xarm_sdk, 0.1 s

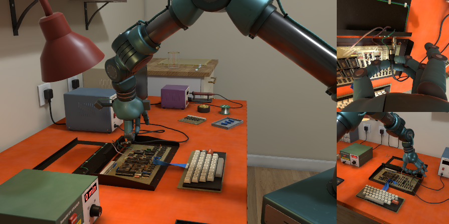R 636 284 56, 21 -22 -95, 75 -59 30, 7, tips 0 -16 129, 35 78 145, 12 11 131, -12 8 130, -35 78 145. Camera -307 740 429, 81 -51 -27, -53 -85 0
arm.set_servo_cartesian([636.0, 283.5, 56.4, 162.5, 2.6, 51.3])
arm.set_gripper_position(46)
arm.move_thumb(0.0, -15.8, 128.6)
arm.move_index(34.5, 77.5, 144.9)
arm.move_middle(11.5, 10.5, 131.3)
arm.move_ring(-11.5, 8.0, 130.4)
arm.move_little(-34.5, 78.3, 145.0)

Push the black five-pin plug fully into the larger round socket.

arm.set_servo_cartesian([632.2, 312.1, 51.5, 161.5, 5.6, 50.7])
arm.set_gripper_position(0)
arm.move_thumb(0.0, -7.6, 124.1)
arm.move_index(34.5, 77.6, 144.8)
arm.move_middle(11.5, 2.0, 126.6)
arm.move_ring(-11.5, 2.6, 127.8)
arm.move_little(-34.5, 78.6, 145.1)
